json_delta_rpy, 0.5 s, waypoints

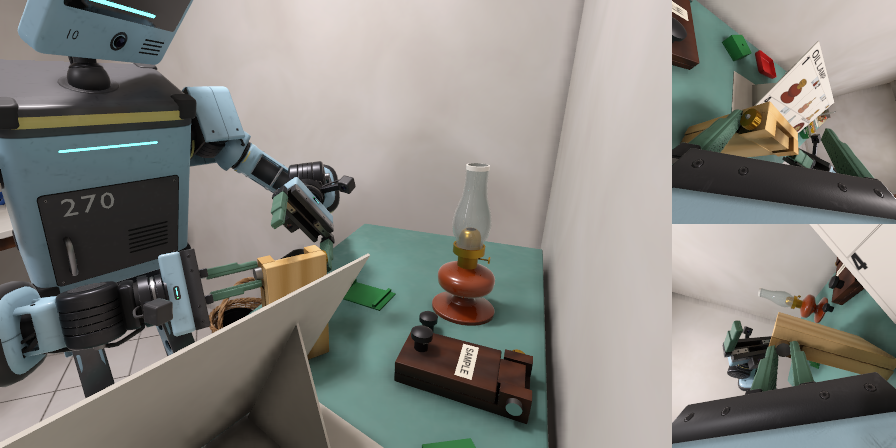R 517 64 1019, 28 96 2, 47 -12 -87, 18. L 538 151 1051, 70 -65 -30, -22 -59 78, 110. Base. Camera 983 -201 1283, -68 65 -33, 70 72 -1

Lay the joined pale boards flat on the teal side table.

{"right": {"position": {"x": 0.4, "y": 2.1, "z": -0.9}, "rotation": {"roll": -0.2, "pitch": 0.0, "yaw": 0.0}, "grip": 0.00}, "left": {"position": {"x": -42.1, "y": -13.8, "z": -60.1}, "rotation": {"roll": 30.0, "pitch": -29.6, "yaw": 1.7}}, "base": {"forward": 0.1, "left": 0.0, "turn_left": 0.0}}
